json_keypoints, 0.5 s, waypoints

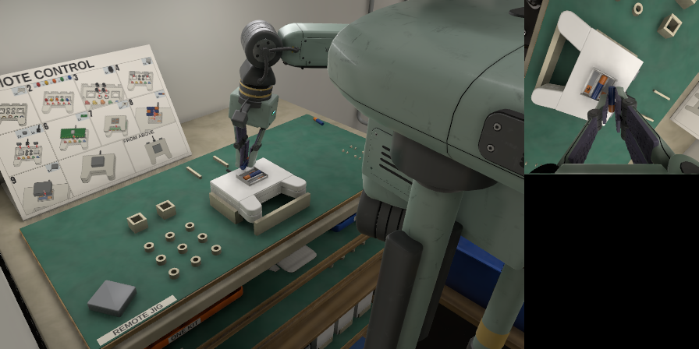R 595 50 106, 12 8 -99, 78 60 15, 10. Base. Camera -83 432 551, 72 -44 -53, -53 -85 -1
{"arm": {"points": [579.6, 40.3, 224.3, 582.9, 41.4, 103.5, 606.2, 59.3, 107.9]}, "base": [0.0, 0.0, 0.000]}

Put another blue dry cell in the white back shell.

{"arm": {"points": [530.1, 45.6, 221.2, 540.6, 47.7, 100.9, 567.5, 52.0, 106.5]}, "base": [-0.2, -0.2, 0.000]}
